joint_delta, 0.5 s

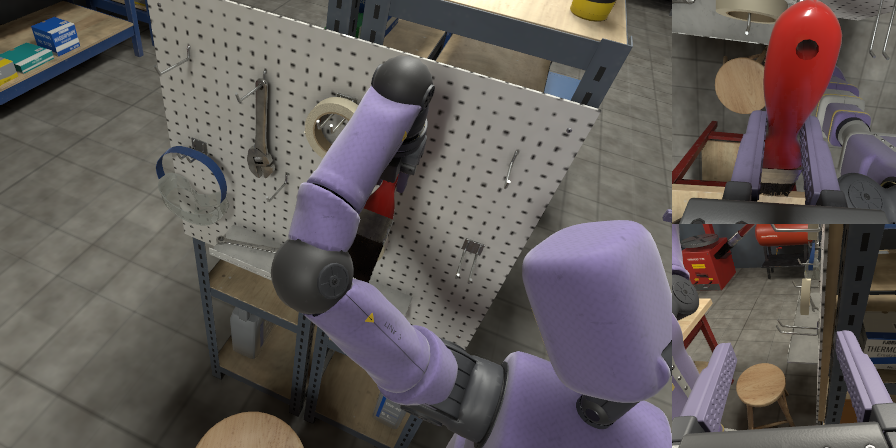R joints 75 38 -21 85 -44 85 -39, 349 -93 381, -16 99 -7, 99 16 4, 68. L joints 28 137 10 91 -41 102 8, 229 310 398, 30 -1 -95, 0 -100 1, 23. Torso joints 396. Camera -303 217 824, 68 21 -70, 39 -91 11

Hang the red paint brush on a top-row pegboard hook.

L498484488527492477511477
